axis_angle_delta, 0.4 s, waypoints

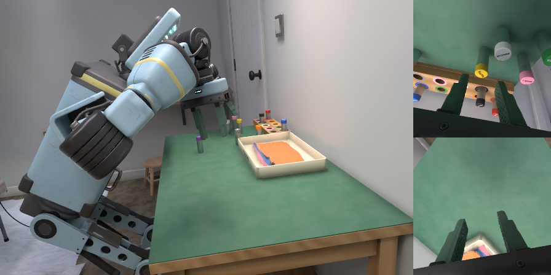R 398 -407 986, 14 -7 -99, -87 47 -16, 45. L 557 204 903, 48 1 -88, 0 100 1, 40. Base. Camera 331 -1109 1178, 7 96 -27, 99 -10 -11

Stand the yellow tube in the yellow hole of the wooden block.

left position: 2.3 -0.2 -4.9; rotation: -1.00 0.08 -0.02 0.5
